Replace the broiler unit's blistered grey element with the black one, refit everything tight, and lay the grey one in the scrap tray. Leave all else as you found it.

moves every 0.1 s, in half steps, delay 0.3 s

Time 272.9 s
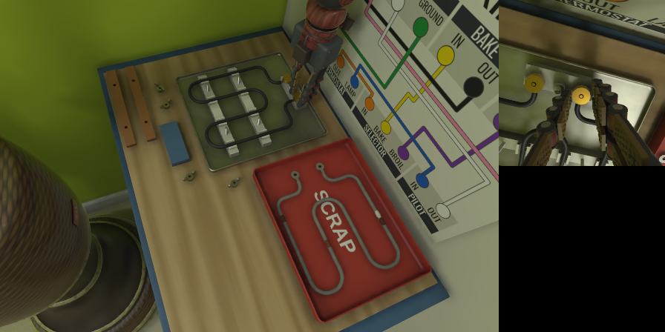C563 R541647375500600500563500423031e458527333

R499466497500494500500
R499470497500456500500
R497488497500416500500
R497506497500396500500
R499510497500392500500
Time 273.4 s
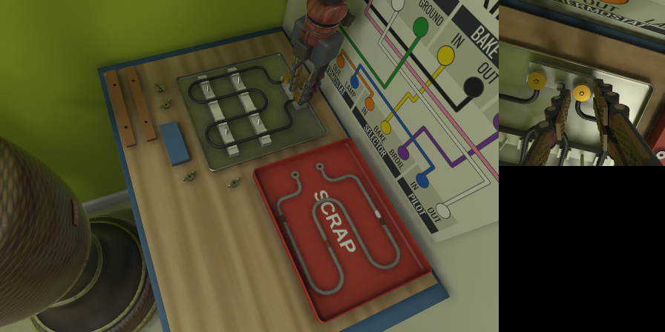C563 R541644375500600500565500424030e457525333

R499516497500392500500
R499518497500394500500
R497512497500394500500
R499500497500400500482
R499494497500432500500
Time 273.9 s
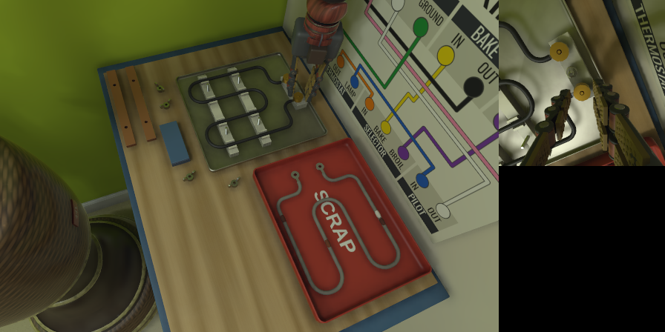C563 R541645375500600500600500505030e457526333

R499496497500466500500
hold
R499496497500506500500
R497496497500544500500
R497496497500584500500
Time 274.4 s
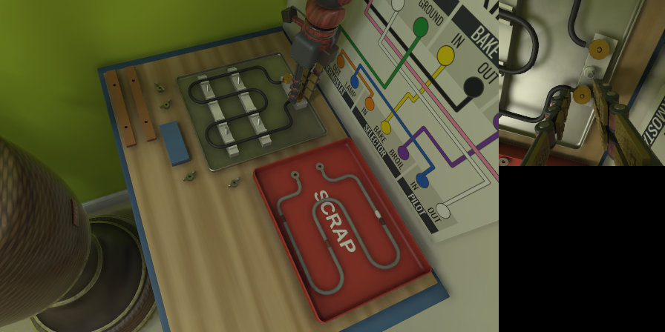C563 R541647375500600500572500569030e457527334

R499496497501604498500
R499496497501608498500
R498496495503606499500
R498496495502606501500
R497496497500608500500
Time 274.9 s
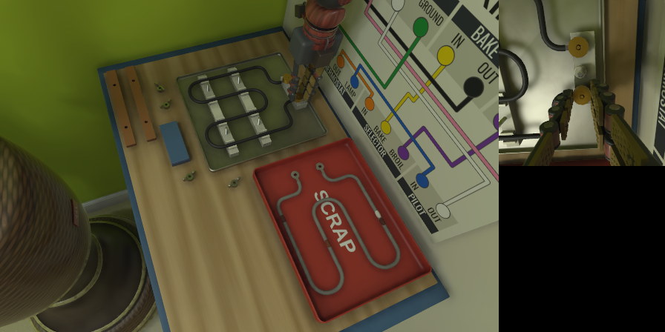C563 R541647376500600499597500525023e457527334

R497496497500602500500
R497496497500568500500
R497496497500532500510
R497496497500512500508
hold
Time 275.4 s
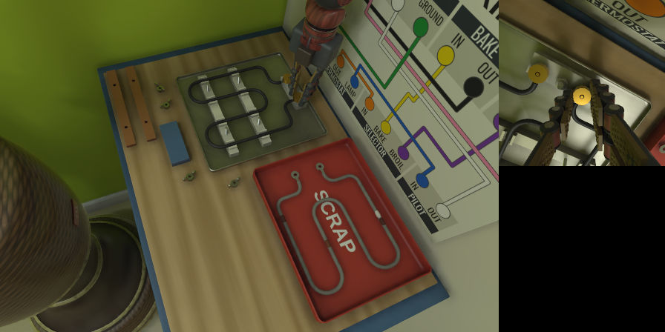C563 R541647375500600500574500433022e457527334

hold
hold
hold
R499494497
R499480497
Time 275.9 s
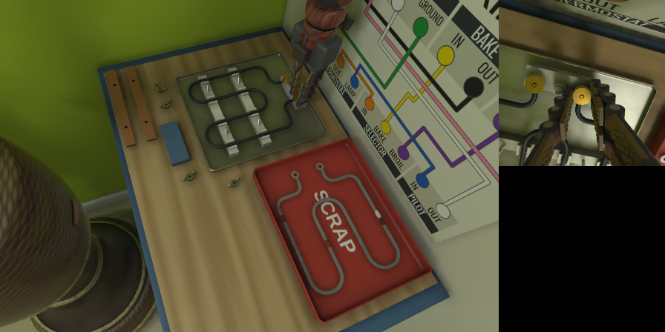C563 R541647375500600500563500422026e457527334

R499466497500492500500
R499470497500454500500
R497488497500412500500
R497506497500394500500
R499512497500390500500
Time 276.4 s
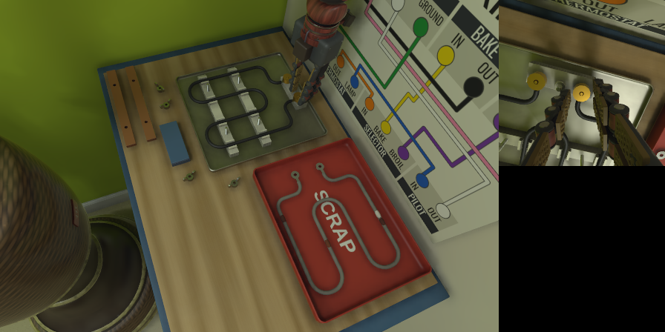C563 R541643375500600500568500427030e456524333

R499516497500390500500
R499516497500396500482
R497510497500430500500
R499500497500466500500
hold
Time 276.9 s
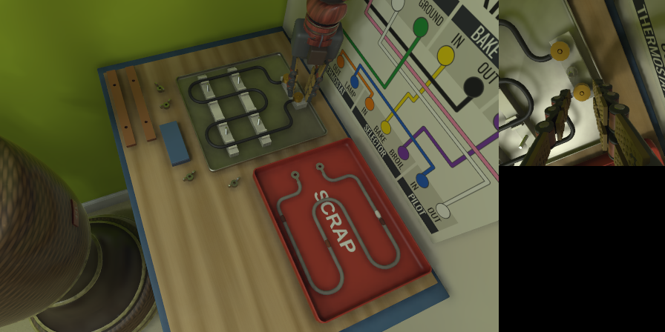C563 R541645375500600500600500507030e457526333

hold
R499496497500500500500
hold
hold
hold
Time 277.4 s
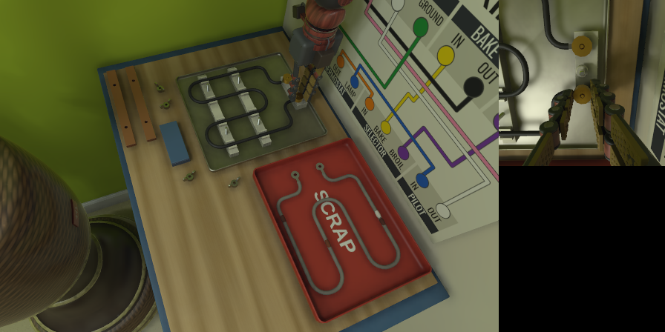C563 R541647375500600500592500540023e457527334

R499496497501542498500
R499496497501584498500
R499496497501596498500
R499496497501590498500
R499496497500584500500
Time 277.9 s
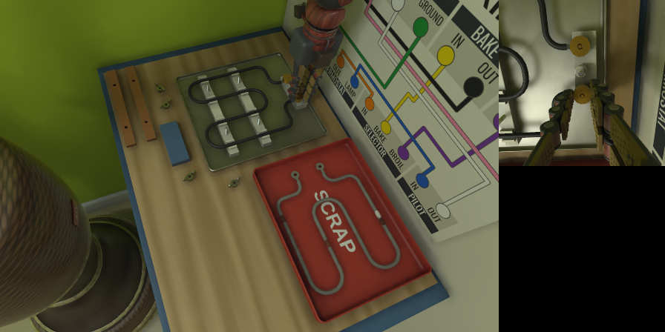C563 R541647375500600500596500529022e457527334

R499496497500576500500
R499496496501562498500
R498496495501548498500
R496496494500528500500
hold
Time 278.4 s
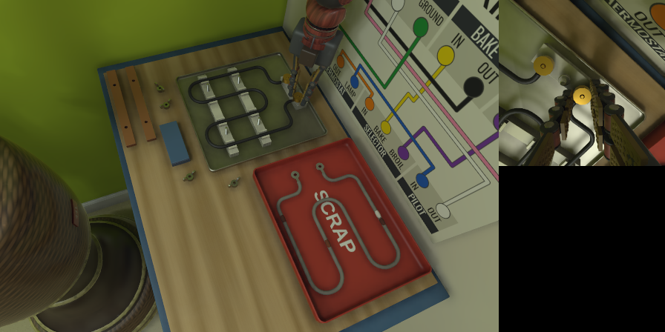C563 R541647376500600500587500451022e458527334

hold
R497496497500500500500
hold
hold
hold
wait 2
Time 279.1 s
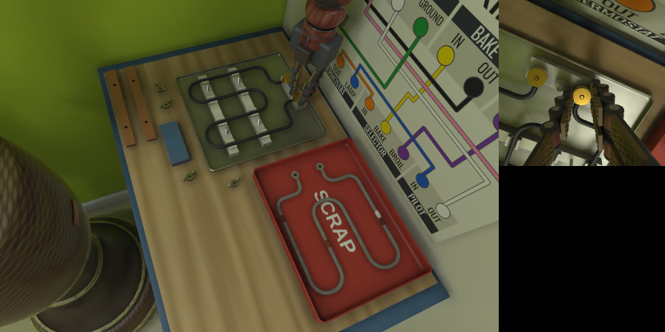C563 R541647376500600500575500433022e457526334

hold
hold
R499496497500500500510
R499496497500500500508
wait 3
R497486497500502500500
R495466496500502500506
R478456496500494500500
R453462496500482500500
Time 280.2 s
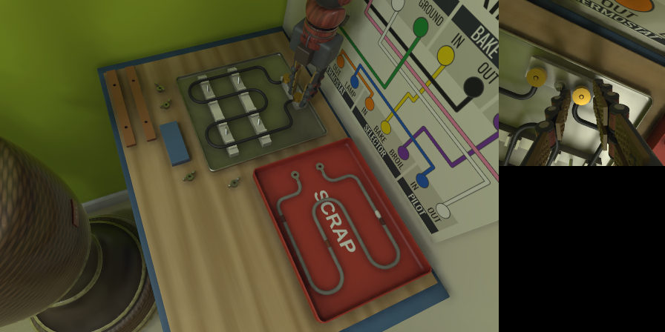C563 R541647375500600500575500433030e457527334

R421476495500472500500
R394486494500464500500
R379494493499462502500
R377496493499464502500
R377498493499464502500
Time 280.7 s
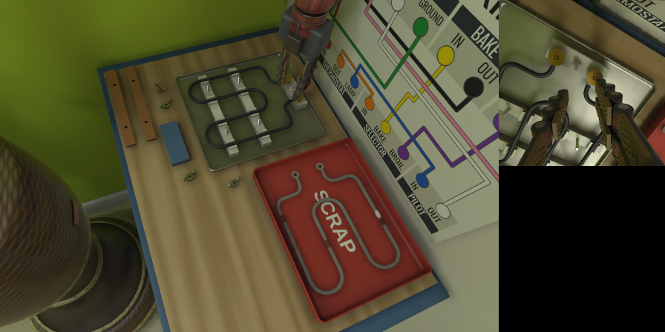C563 R532640375501600500582499442036e450516332

R377498493499462502500
R377498493499462502500
R377498493499462502500
R377498493499464502500
R379496495499464502500
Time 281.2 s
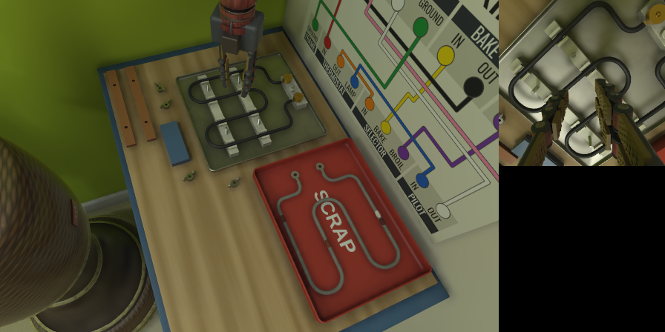C563 R499639374501600500597499474036e431501330

R377496495499462504500
R379498495501462504500
R386504493501464503500
R396512493499466502500
R425522495499474502500
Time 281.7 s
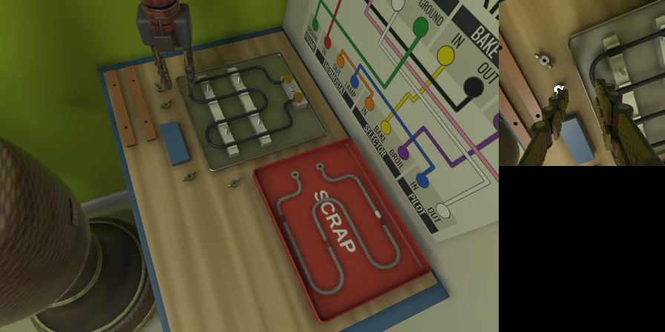C563 R466639373501600500600499509036e412491327

R462528499501484503500
R487524500501492503500
R498512499499496502500
hold
hold
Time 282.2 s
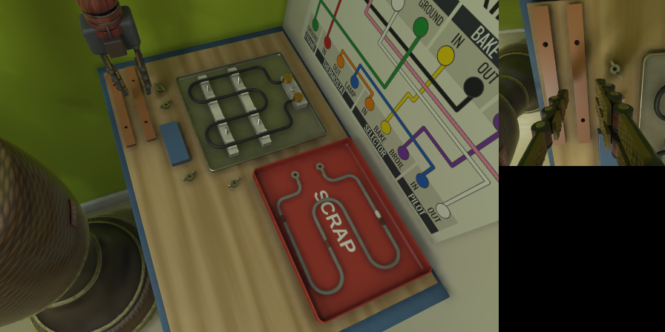C563 R443644372501600500594499535036e403489326

hold
hold
hold
hold
R499512496
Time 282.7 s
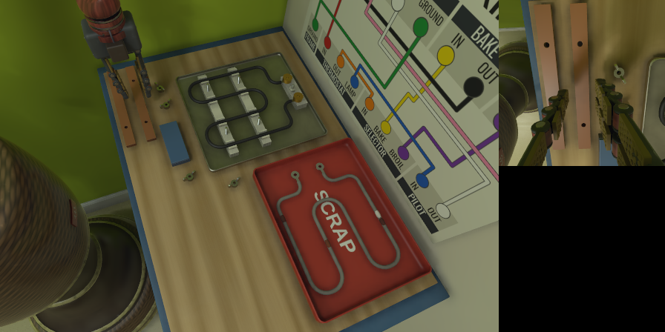C563 R442646372500600500593500537036e404490327

R499530496
R499538496
R499534497502502501477
R499522497
R497510497
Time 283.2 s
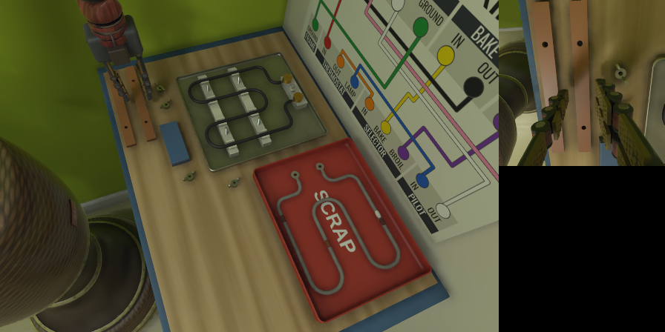C563 R443649372500600500593500537036e405491329

R499502497
hold
hold
hold
hold
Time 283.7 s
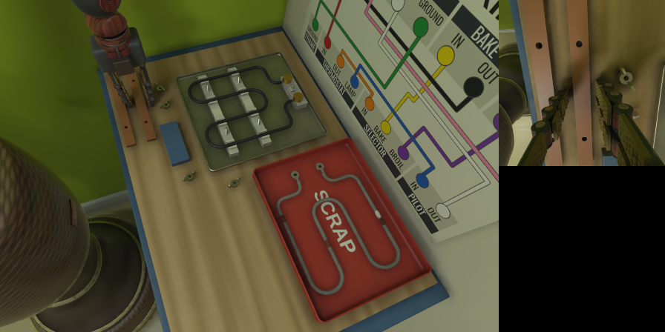C563 R443654372500600500593500536036e408494332

hold
hold
hold
hold
R499472497
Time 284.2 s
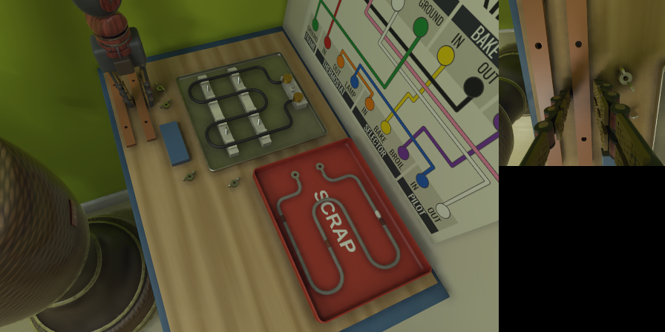C563 R443655372500600500593500536028e408495332

R501442496
R519426494
R543432487
R582452484
R615472481498500499500
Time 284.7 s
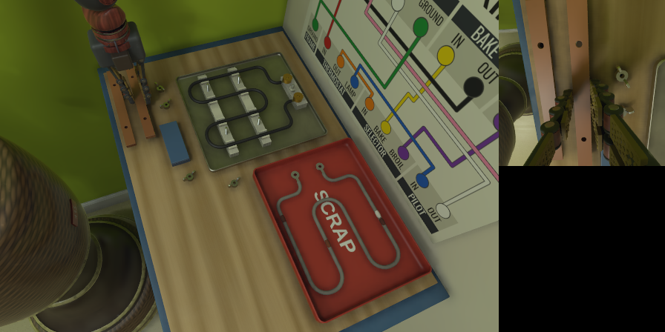C563 R443649372500600500593500536021e406491329

R628488480
R626494479
R616494477
R603496479
R573504486
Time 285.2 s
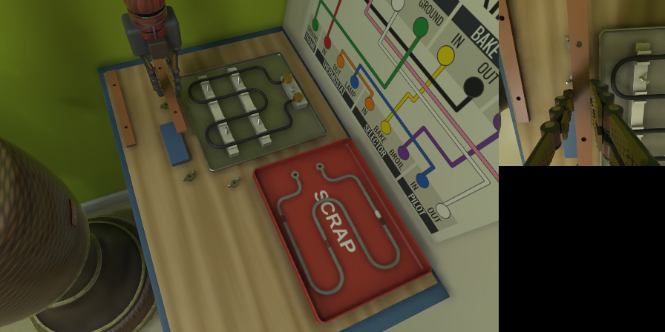C563 R466639368499600500593501536021e413490324

R541512491
R515510495
R503502497
hold
hold
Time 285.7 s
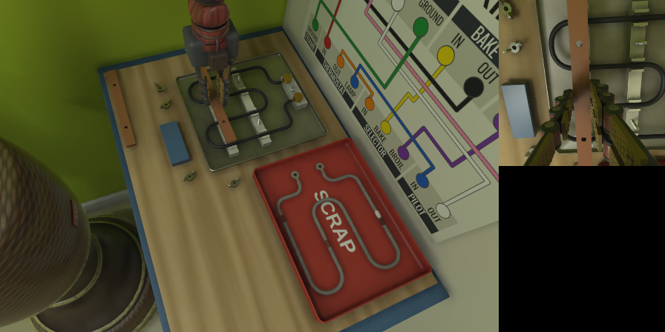C563 R490641364499600500593501536021e427497325

hold
hold
hold
R498500499500498500500
R498504499
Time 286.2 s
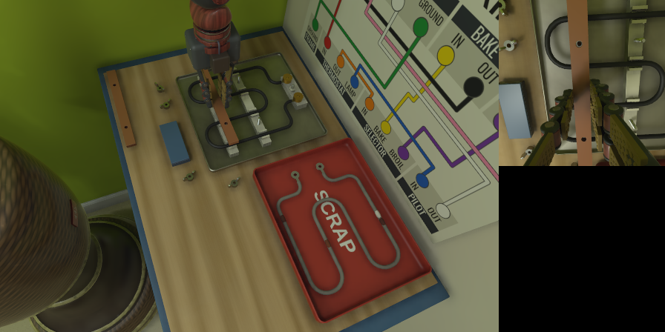C563 R491641364500600500593500536021e427497325

R499510497
R499514497
R499518497
R499518497
R499514497
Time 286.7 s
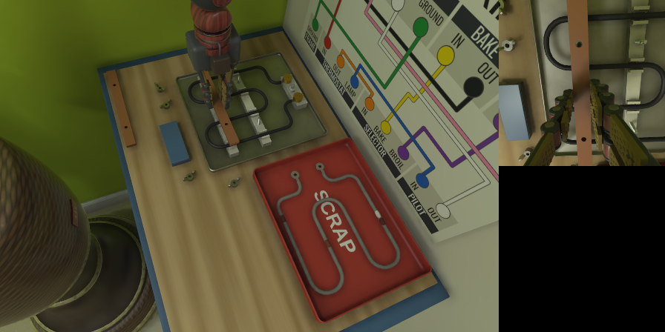C563 R491643364500600500593500537021e428498325

R499506497
R499500497
hold
hold
R499496497
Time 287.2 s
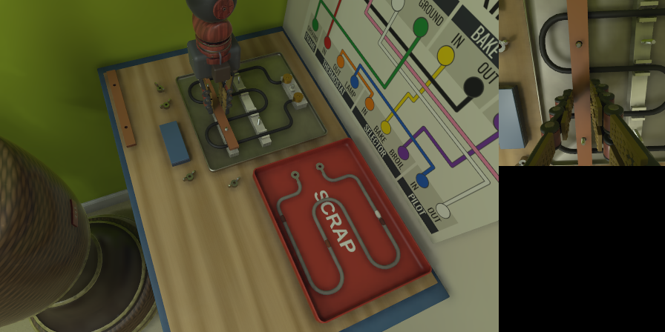C563 R491648364500600500593500537021e430501327

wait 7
R499496497500500500510
hold
hold
hold
hold
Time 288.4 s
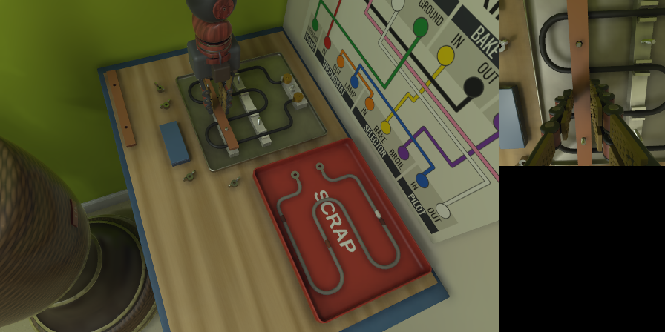C563 R491648364500600500593500537021e430501327

hold
R499492497
R499472497
R492454499500500500505
R466454499
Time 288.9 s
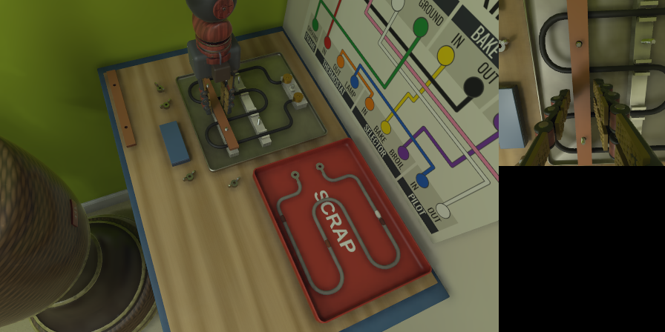C563 R491648364500600500593500537031e430501327

R434466500
R403482504
R385492506
R377498505
R375498505
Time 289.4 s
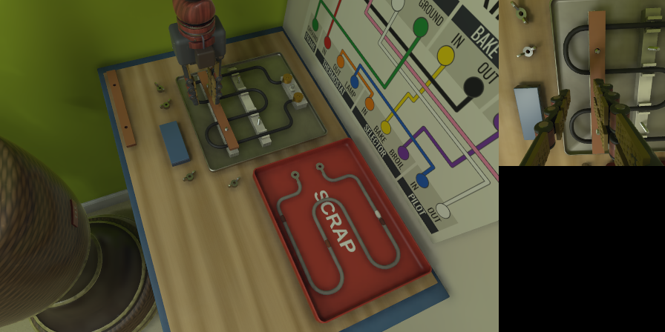C563 R481639365500600500593500537032e422494324

R377498505
R379500506
R388510505501500503500
R408522503
R444530502
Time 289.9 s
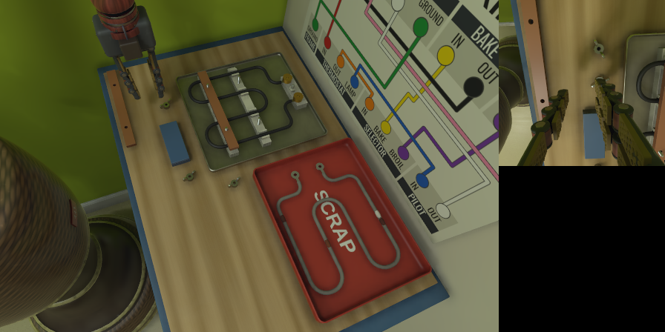C563 R448639367501600499593499537036e404487322

R477528500
R494518498
hold
hold
hold
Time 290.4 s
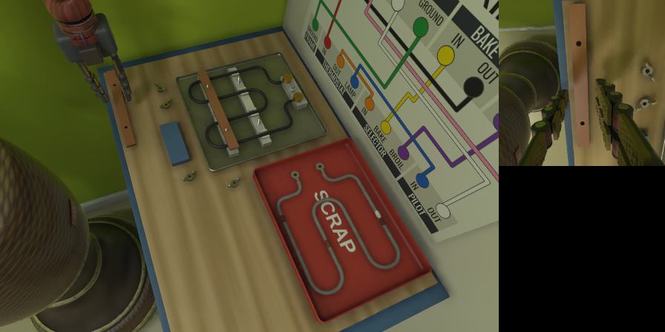C563 R432645368500600499593500537036e397487324

hold
hold
hold
R499500497
R497514497
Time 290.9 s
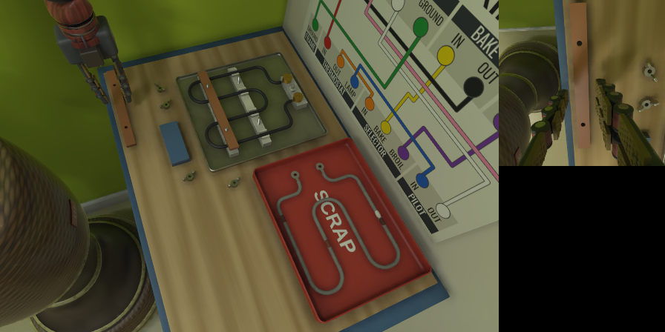C563 R432646368500600500593500537036e398487324

R497528497
R499534497
R499530497500500500477
R499520497
R499510497503500499500
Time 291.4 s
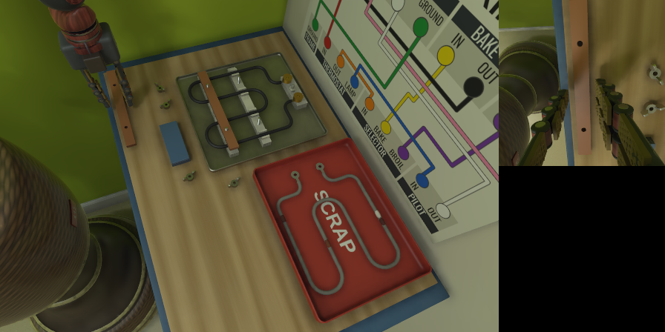C563 R432650368500600500593500537036e400489326

hold
hold
hold
hold
hold
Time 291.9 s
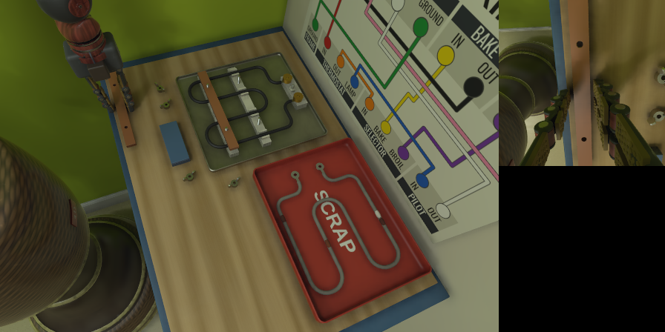C563 R432655367500600500593500537027e402492329

hold
R499470497
R503440499
R522426499
R547434500
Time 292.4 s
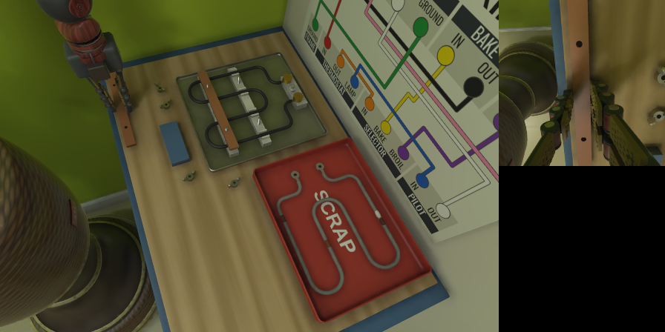C563 R432654367500600500593500537021e402492329

R586454503
R617476505
R630490506
R632494504
R628494503
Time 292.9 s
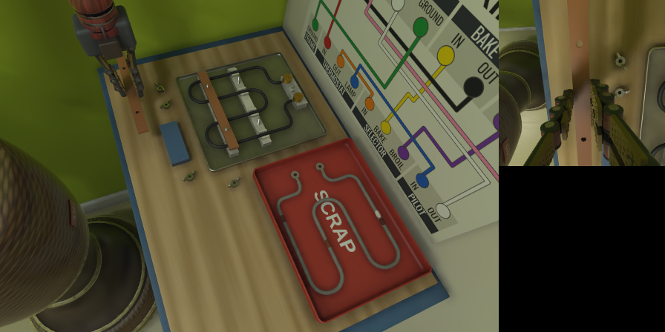C563 R445639368499600501593500537021e401486322

R628494503
R628496503
R628496505
R623496505
R611498503
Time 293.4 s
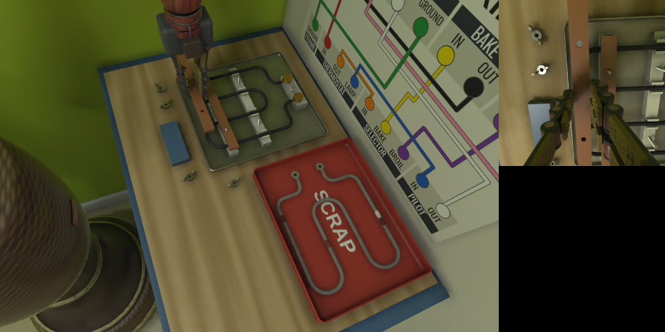C563 R481639370499600500593501537021e420493326

R576506501
R542510500
R517506500499500496500
R504500499
hold
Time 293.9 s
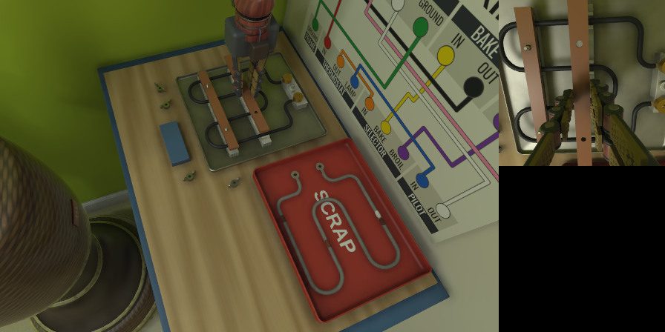C563 R508641371499600500593501537021e437504329

hold
hold
hold
R499500497
R497504497
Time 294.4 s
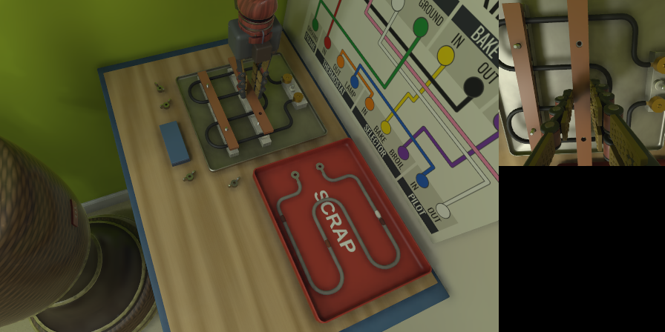C563 R510641372500600500593500537021e438506330

R497510497
R499512497
R499518497
R499520497
R499514497
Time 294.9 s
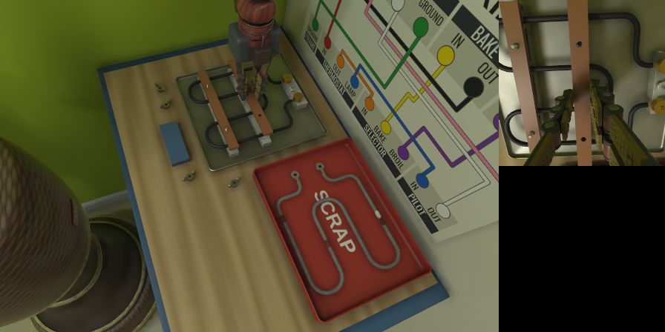C563 R510644371500600500593500537021e439507330

R499504497
R497500497
hold
hold
R499500497500500500510
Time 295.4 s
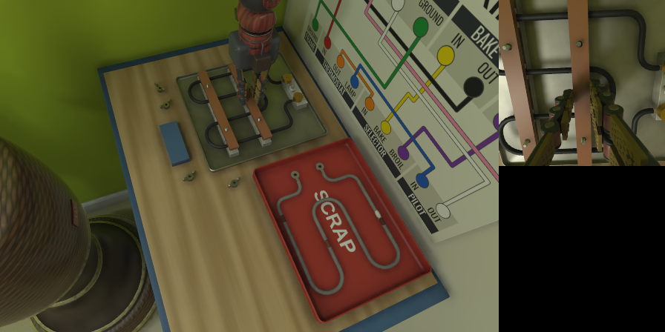C563 R510648372500600500593500537021e441509331

hold
hold
hold
hold
hold
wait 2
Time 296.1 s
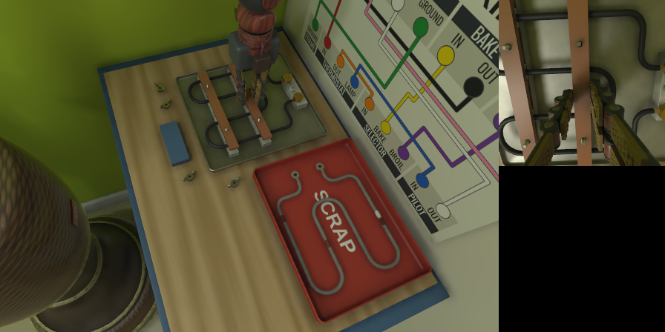C563 R510648371500600500593500537029e441510331

R497482497
R499460497
R489448500500484500500
R471456503500454500500
R454472505500428500500
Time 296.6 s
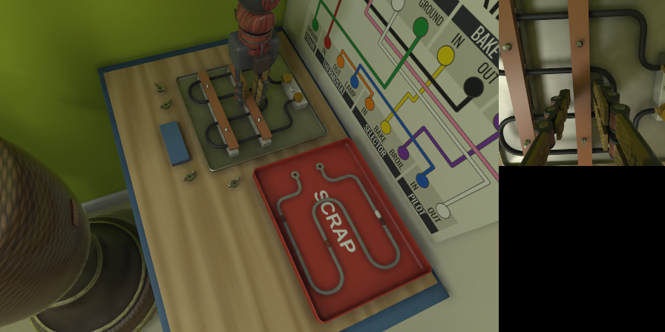C563 R510647371500600500593500537031e440509331

R444486508498414499500
R441496511497408501500
R439498510499406502500
R439498510499404502500
R440496508500404500500
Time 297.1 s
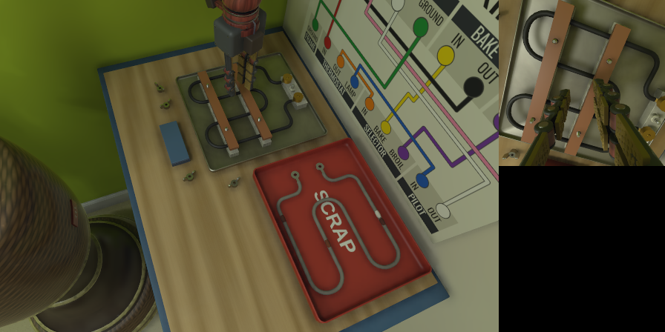C563 R501639373501600500566499575031e432501329

R438496508500404500500
R438496508499406502500
R439496510499406502500
R439498510500406500500
R439498510500404500500
